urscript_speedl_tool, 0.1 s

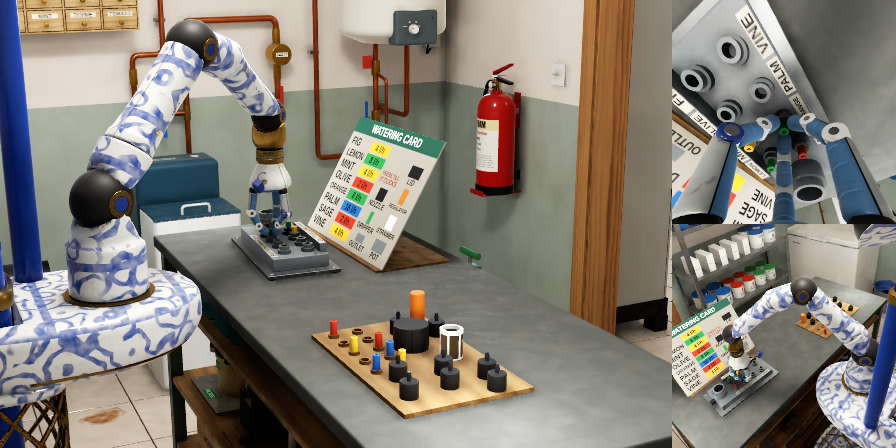R -150 549 2081, -1 100 0, -73 -1 68, 14, tips 0 -14 147, 12 6 146, -15 9 147. Base. Camera 620, 0 25 97, 100 2 0

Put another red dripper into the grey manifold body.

speedl(in_tool([0.000, 0.000, -0.060, 0.00, 0.00, 0.00]), a=5)
rq_move(204)
set_thumb([0.000, 0.000, 0.000])
set_index([0.000, 0.000, 0.000])
set_middle([0.011, -0.005, 0.000])
set_base([0.000, 0.000, 0.00])
